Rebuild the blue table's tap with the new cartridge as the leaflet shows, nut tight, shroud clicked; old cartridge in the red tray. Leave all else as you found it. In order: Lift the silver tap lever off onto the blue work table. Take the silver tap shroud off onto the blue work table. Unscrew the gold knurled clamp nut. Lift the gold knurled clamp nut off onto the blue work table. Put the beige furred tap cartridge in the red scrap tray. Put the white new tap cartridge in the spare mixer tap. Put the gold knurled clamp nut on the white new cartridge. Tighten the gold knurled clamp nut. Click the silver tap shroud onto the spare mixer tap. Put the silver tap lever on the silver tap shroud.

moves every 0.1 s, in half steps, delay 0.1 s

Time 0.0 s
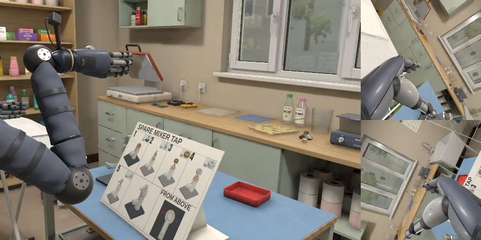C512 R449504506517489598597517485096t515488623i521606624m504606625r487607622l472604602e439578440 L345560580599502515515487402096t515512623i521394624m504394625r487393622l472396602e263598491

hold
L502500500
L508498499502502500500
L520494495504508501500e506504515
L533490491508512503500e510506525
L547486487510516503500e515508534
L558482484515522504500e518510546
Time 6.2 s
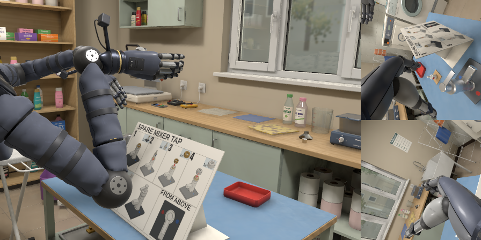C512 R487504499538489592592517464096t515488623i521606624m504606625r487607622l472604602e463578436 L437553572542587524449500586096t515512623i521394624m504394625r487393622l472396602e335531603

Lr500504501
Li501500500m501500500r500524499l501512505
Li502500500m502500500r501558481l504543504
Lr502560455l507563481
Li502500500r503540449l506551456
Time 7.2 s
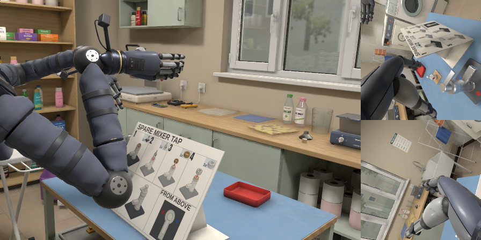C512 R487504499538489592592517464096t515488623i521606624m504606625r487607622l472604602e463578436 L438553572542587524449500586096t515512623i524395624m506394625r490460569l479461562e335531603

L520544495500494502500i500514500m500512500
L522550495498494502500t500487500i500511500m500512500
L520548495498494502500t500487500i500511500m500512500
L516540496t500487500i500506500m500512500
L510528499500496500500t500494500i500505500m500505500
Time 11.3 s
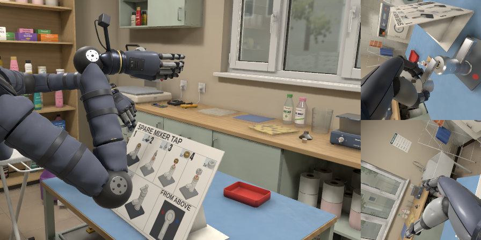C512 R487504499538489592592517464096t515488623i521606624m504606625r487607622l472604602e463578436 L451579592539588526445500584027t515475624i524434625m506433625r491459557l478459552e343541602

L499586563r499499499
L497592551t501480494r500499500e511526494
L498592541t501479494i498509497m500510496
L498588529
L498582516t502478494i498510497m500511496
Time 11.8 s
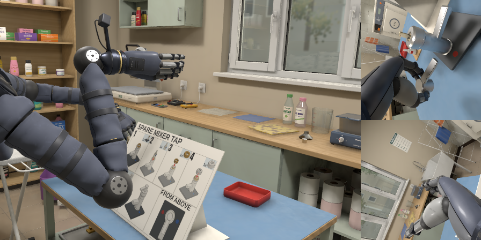C512 R487504499538489592592517463096t515488623i521606624m504606625r487607622l472604602e463578436 L450602608539588525445500584027t515475624i524434625m506433625r490457556l478458551e344548601

L499570508t502477493i499511497m499512496
L499558504
L500546500
L500534500
L500520498
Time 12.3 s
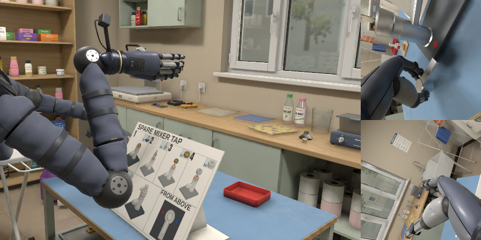C512 R487504499538489592592517464096t515488623i521606624m504606625r487607622l472604602e463578436 L450621610539588526445500584026t515475624i524434625m506433625r490457556l478458551e348557598

Lt502478494i498510497
hold
hold
L500500500t501486496i499506498m500507497
Lt500497499i500502499m500502499
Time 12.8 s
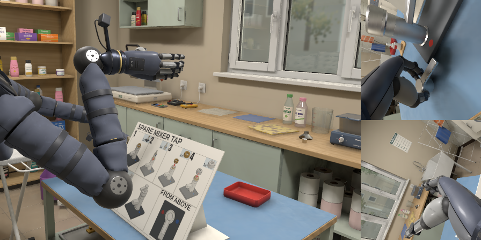C512 R487504499538489592592517464096t515488623i521606624m504606625r487607622l472604602e463578436 L450623610539588526445500584026t515475624i524434625m506433625r490457556l478458551e348558597

Lt500501500i500499500m500499500
Lt500502500i500498500m500498500
Lt500503500i500496500m500496500
Lt500505500i500494500m500494500r500500501l500500501
Lt500513500i500486500m500486500r500501502l500501504
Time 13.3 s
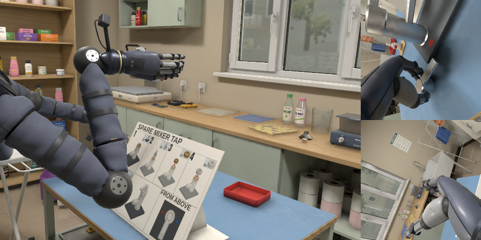C512 R487504499538489592592517464096t515488623i521606624m504606625r487607622l472604602e463578436 L450623610539588526445500584032t515478624i524432625m506430625r490457556l478458551e348558597

Lt500519500i500480500m500480500r500502506l500501503
Lt500517500i500481500m500482500r500501504l501502505
Ll500500503
Lr500500502l500500503
Ll500500502
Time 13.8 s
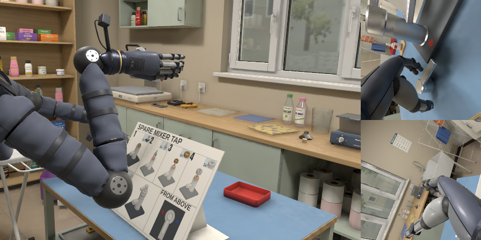C512 R487504499538489592592517464096t515488623i521606624m504606625r487607622l472604602e463578436 L450623610539588526445500584075t514498624i524408625m506408626r490459561l478460556e348558597

Lr500500502
L500498500r500500502l501500501
Lr500500502l501500501
Lr500500502
L498492498
L493470495r500501501l500501501
L489448493r500501501e478468513
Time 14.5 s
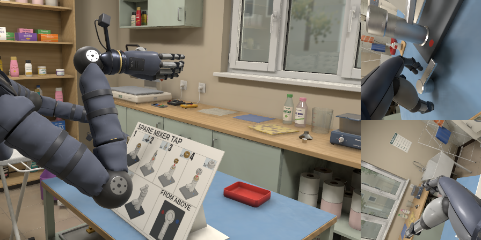C512 R487504499538489592592517464096t515488623i521606624m504606625r487607622l472604602e463578436 L450623610539588526445500584077t514499624i524407625m506407626r490459565l479460559e348558597

L484428490500502500500
L482416484500504500500
L481406476500504500500
L481400468500504500500
L482400458500504500500
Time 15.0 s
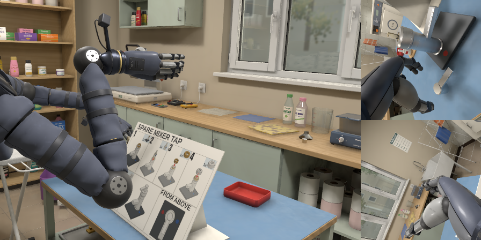C512 R487504499538489592592517464096t515488623i521606624m504606625r487607622l472604602e463578436 L446603606540588525447500585077t514499624i524407625m506407626r490460566l478461560e340548600

L484406446500504500500e477460507
L489416433500504500500
L492432424500504500500
L497452420498504500500
L501472421498504500500
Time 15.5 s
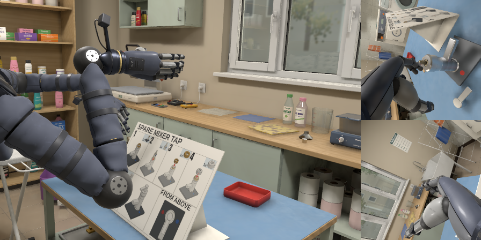C512 R487504499538489592592517464096t515488623i521606624m504606625r487607622l472604602e463578436 L442580591541588525450499587077t514499624i524407625m506407626r490460566l478461560e334539602

L506490428500504500500
L510504440500504500500
L512516458
L511518474
L505510489
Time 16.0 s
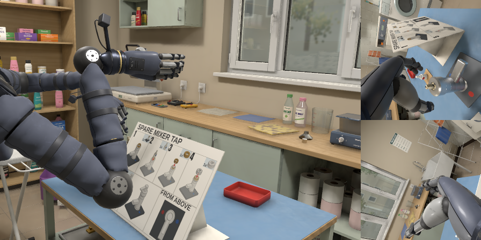C512 R487504499538489592592517464096t515488623i521606624m504606625r487607622l472604602e463578436 L444578574542588523453499588077t514499624i524407625m506407626r490460566l478461560e338540602

hold
L500500500
hold
L502506502
L511526507
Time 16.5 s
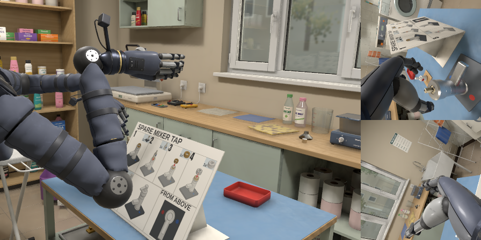C512 R487504499538489592592517464096t515488623i521606624m504606625r487607622l472604602e463578436 L445579572542588523453500588077t514499624i524407625m506407626r490460566l478461560e339541602

L520544511
L524552513e518516498
L524550513500500498500e518512498
L521540509e516516496
L515530506e514514496
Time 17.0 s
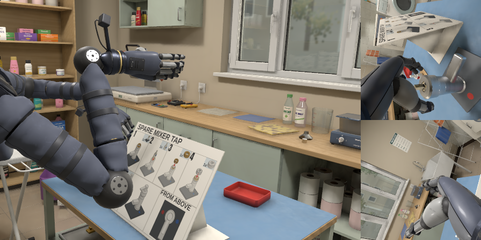C512 R487504499539489592592517463096t515488623i521606624m504606625r487607622l472604602e463578436 L450591575542588523453500588077t514499624i524407625m506407626r490460566l478461560e343544602

L506516503
hold
hold
Lt501493500i500507500m500506500
Lt501487500i500513500m500512500
Lt500487500i500513500
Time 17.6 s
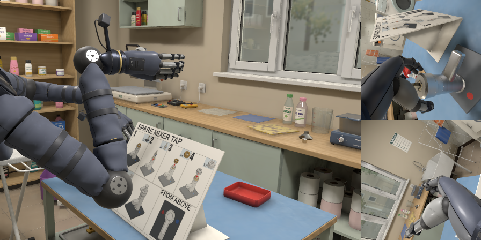C512 R487504499538489592592517464096t515488623i521606624m504606625r487607622l472604602e463578436 L451594576542588523453500588071t515496624i524411625m506410626r490460566l478461560e345546601

Lt500488500i500512500m500512500
Lt500494500i500503500m500503499
Lt501479497i499509499m500508498r500499498l500499498
Lt503462490i498517497m500516495r500500497l501500497
Lt504456486i498521496m500519494l501499497
L500492500t504454485i498524495m500523493r500500497l501499497
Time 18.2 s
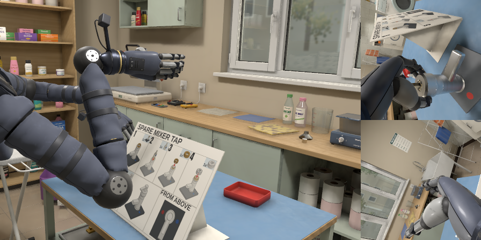C512 R487504499538489592592517464096t515488623i521606624m504606625r487607622l472604602e463578436 L451594576542588523453500588051t515486624i524420625m506420625r490459564l478461558e344546601

L500474498i497525495r500500497
L502452498t504457486i497524495l500500498
L500440498t503460488i497521496m499520495r500500497l500500498
L500434500t503465491i498518497m499517496l500500498
L503434506t502470493i498516498m500514497r500499497l500499498
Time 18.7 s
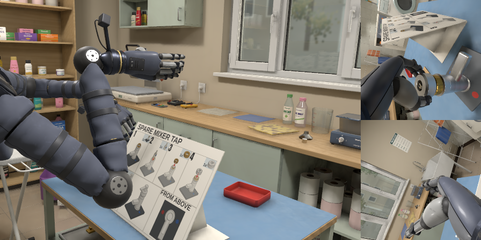C512 R487504499538489592592517464096t515488623i521606624m504606625r487607622l472604602e463578436 L451585576543588523453500588050t515486625i524421625m506420625r490460560l479460554e345543602

L507444509t502474494i499514498m500513497l500499498
L517464518t502476495i499513498m500512497r500499498l500499498
L526486529t502477496
L536514539t502474495i498514498m500513497r499499499
L541540549t502470493i498516497m500515496
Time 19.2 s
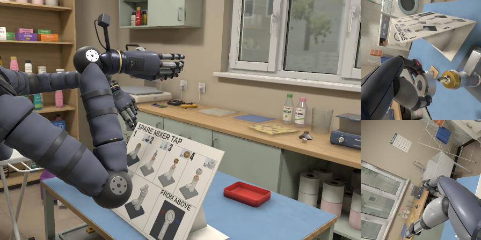C512 R487504499539489592592517463096t515488623i521606624m504606625r487607622l472604602e463578436 L455573580542588523453500588051t515486624i524421626m506420625r490459557l478459551e348540602

L544564552t502467492i498517497m500515496r499499499e537522491
L544578552t503464491i498519497m500517496r500498499e541526488
L543586549t503463490i498519496m500518495
L538592543
L534594538t503464491m500517496
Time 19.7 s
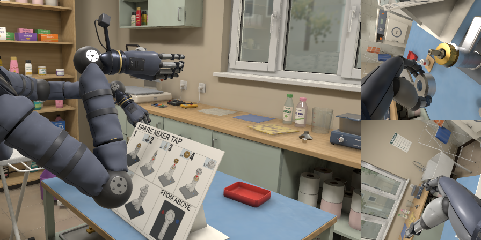C512 R487504499539489592592517463096t515488623i521606624m504606625r487607622l472604602e463578436 L466590593542588522453500588051t515486624i524421625m506420625r490457556l478459551e359547599

L527594533t503465491i499518497m500516496
L519586524t503466492i499517497m500515496
L514578516t502468492i499516497m500514496
L507566509t502469493i498515498m500514497e522522483
L503554504t502470494m500513497
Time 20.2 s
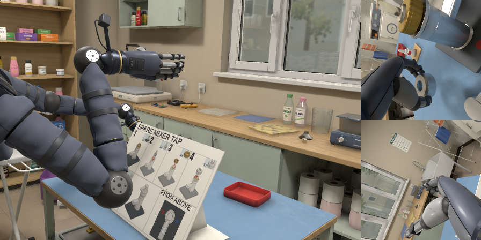C512 R487504499539489592592517463096t515488623i521606624m504606625r487607622l472604602e463578436 L473614601542588522453500588051t515487624i524422625m506420625r490457556l478459551e369558592

L502540502t502471494i498514498
L500530498
Lt502472494m500513497
L500502500t502471494
Lt502470494
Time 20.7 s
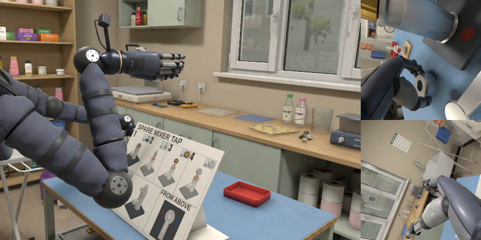C512 R487504499538489592592517464096t515488623i521606624m504606625r487607622l472604602e463578436 L473624601542588523453500588051t515486624i524421626m506420625r490457556l478459551e372562590

Lt502469493i498516497m500514496
L500500500t501479497i499510499m500509498
Lt500495500i500502500m500502500
Lt500501500i500499500m500499500
Lt500502500i500497500m500497500
Lt500503500i500496500m500496500
Lt500506500i500495500m500495500r500501501l500500501
Lt500510500i500490500m500491500r500502503
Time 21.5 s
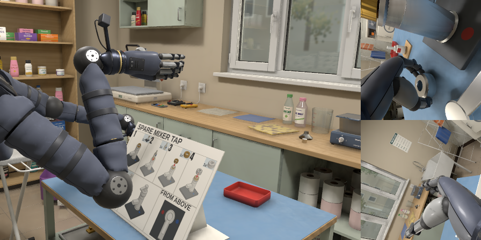C512 R487504499538489592592517464096t515488623i521606624m504606625r487607622l472604602e463578436 L473624602543588523453500588057t515489625i524418626m506417626r490457556l478459551e372562590

Lt500507500i500492500m500493500r500502507l501502505
Lr500500505l500501503
Lr500501503l501503504
Lr500500502l501502503
Lt500499500r500500502
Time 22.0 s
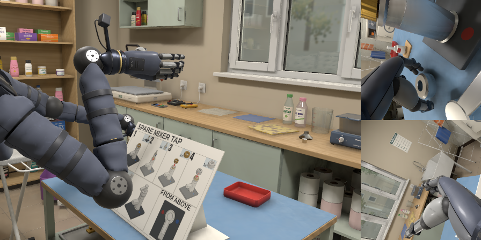C512 R487504499538489592592517464096t515488623i521606624m504606625r487607622l472604602e463578436 L473624602543588523453500588074t515498625i524409626m506409626r490459562l479461556e372562590

L500498500r500500502
Lr500500502l500499501
L498492498
L494472497l500499501
L489452493500504502500r500501501l500500501
L489444491499512506500l500500501
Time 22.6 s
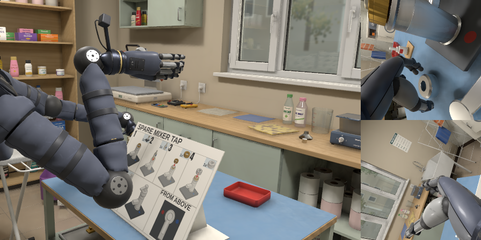C512 R487504499538489592592517464096t515488623i521606624m504606625r487607622l472604602e463578436 L473620601542588523453500588073t515497625i524409626m506409626r490459565l479461559e371561591

L490444487500520512500
L491440481500526516500
L492438473499530518500
L494436469499532518500
L493438465499532520500e544456494
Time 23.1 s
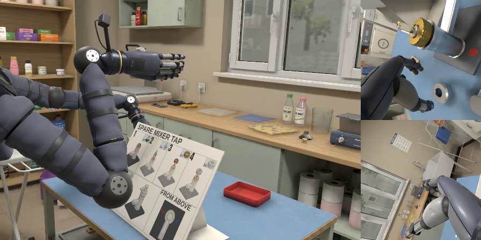C512 R487504499539489592592517463096t515488623i521606624m504606625r487607622l472604602e463578436 L470604596535593514473496596073t515497625i524409626m506409626r490460566l479461559e374553593

L491442463499532520500e543456492
L489442461499532520500
L484444460499532520500
L480446460499532520500
L475450463499532520500
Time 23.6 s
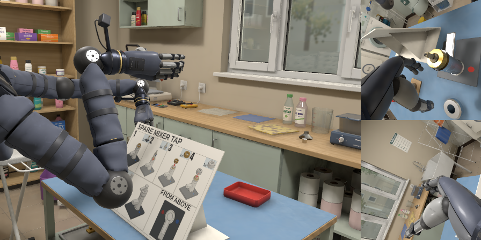C512 R487504499539489592592517463096t515488623i521606624m504606625r487607622l472604602e463578436 L466589585521598505504494600073t515497625i524409626m506409626r490460566l479461559e384542591

L471454466499530518500
L468460470498526516500
L464468477500524516500
L466478485500522514500
L470488490500518512500
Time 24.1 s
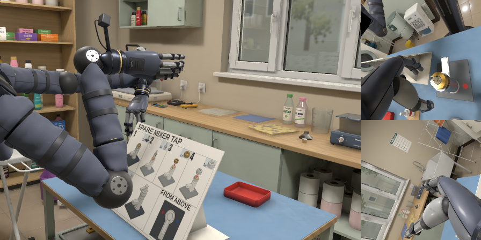C512 R487504499538489592592517464096t515488623i521606624m504606625r487607622l472604602e463578436 L457578577506600501530497595073t515497625i524409626m506409626r490460566l479461559e389537589

L477500493499514510500
L483508496499510506500
L492506499499506504500
L498502500
hold
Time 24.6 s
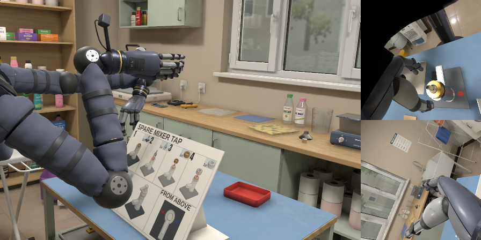C512 R487504499538489592592517464096t515488623i521606624m504606625r487607622l472604602e463578436 L452579576500600500540500592073t515497625i524409626m506409626r490460566l479461559e389537589

hold
L500522498t500497500i499503500m500504500e496504501
L500544498e496514499
L500554500t500497500i500503500e495522497
L500554500t500496500i500501500e497522496
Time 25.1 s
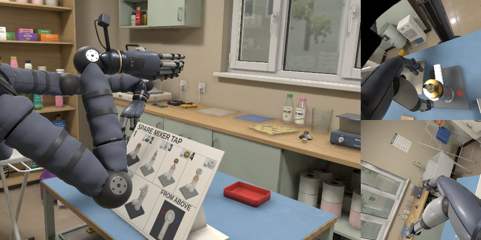C512 R487504499538489592592517464096t515488623i521606624m504606625r487607622l472604602e463578436 L452585576500600500540500592068t515495625i523411626m506412626r490460566l479461559e389538589

L500546500t500488500i500505500m500505499r500500498l500499498
L500534500t500498500i500501500m500502500r499500500l500499500
L500518500t500503500m500499500r500500501l500500501
L500506500l500500501
hold
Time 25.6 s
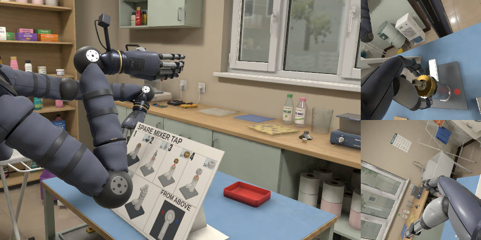C512 R487504499538489592592517464096t515488623i521606624m504606625r487607622l472604602e463578436 L452594576500600500540500592063t515491625i524413626m506414626r490460566l478461559e389543588

hold
Lt500496500i500503500m500504500
Lt500489500i500510500m500512500
L500500500500498500500t500489500i500511500
Lt500489500i500511500m500512500
L498500500500496500500t500502500m500506500
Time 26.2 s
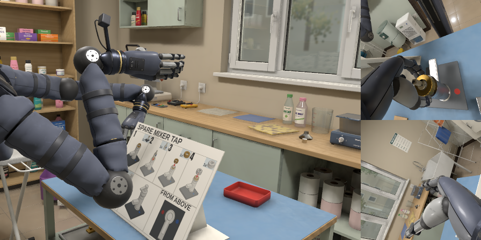C512 R487504499538489592592517464096t515488623i521606624m504606625r487607622l472604602e463578436 L452594576500600500539500592048t515486625i524423626m506423626r490460566l478461559e389543588

L498500498500490500500t500501499i500502499m500501499
L500500500500482500500t501483497i499508498m500508497r500500498l501500499
L500500502500474500500t503464491i498515497m500515495r500500497l501500497
L500498500500466498500t505454484i498521494m500521492
L500498500500456498500t505457485r500500497
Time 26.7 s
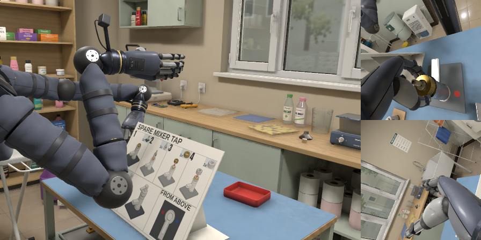C512 R487504499538489592592517464096t515488623i521606624m504606625r487607622l472604602e463578436 L452594576500600500524500597043t514484624i524426625m506425625r490460564l479461558e386544589

L500498498500444500500t506455483i497524493m499524491r500500497l500500498
L500498498500432500500l500500498e435504529
L500498500500416500500t507456484r500500497l501499498
L500498500500402500500t506459486i497522495m500522493r500500497l501499498
L498498500500396498500t505462488i497520495m500520493l500499498e409492529
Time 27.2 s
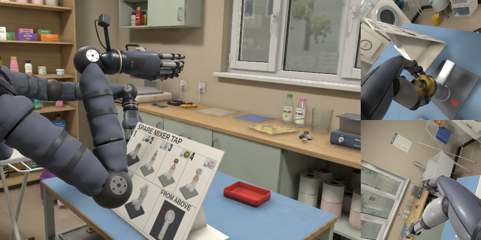C512 R487504499538489592592517464096t515488623i521606624m504606625r487607622l472604602e463578436 L452594576499600500462499592042t514483624i524426625m505426625r490460560l479460554e371546596

L498498500500400498500t504466490i498518496m500518494r500499497l500500498
L498500498500408500500t504469492i498516496m500517495l500500498
L498500498500414500500t504471493i498515497m500516496l500499498
L498500498500418500500t505473494m500515496r499499499
L498500498500420500500t505474494i498514497
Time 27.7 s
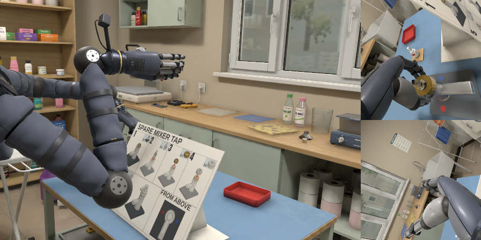C512 R487504499538489592592517464096t515488623i521606624m504606625r487607622l472604602e463578436 L452594576500600500405500530043t513483624i524426626m506425626r491459557l479459551e353543601

L498500498500418500500t506473494r499499499
L498500498502410502500t506469492i498516496m500517494r500498499
L497500496502400502500t506466490i497519495m500519493
L497500496500394502500t506464489i497520495m500520493
L499500496500392502500t506463489i497521495m500521493
